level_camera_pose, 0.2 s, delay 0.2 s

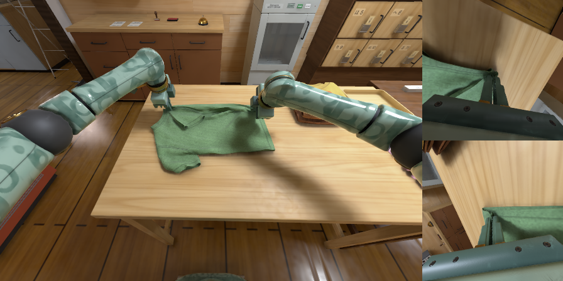R 180 393 496, -1 79 62, -1 62 -79, 3. L -173 393 509, 1 95 31, 0 -31 95, 5. Base. Head 0 50. Camera 416, 0 77 64, 100 0 0
R545598374499579562499562421003 L457598377501595531500469595005 B500500500 E500500

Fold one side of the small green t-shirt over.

R545598373499579562499562421000 L457598377501595531500469595006
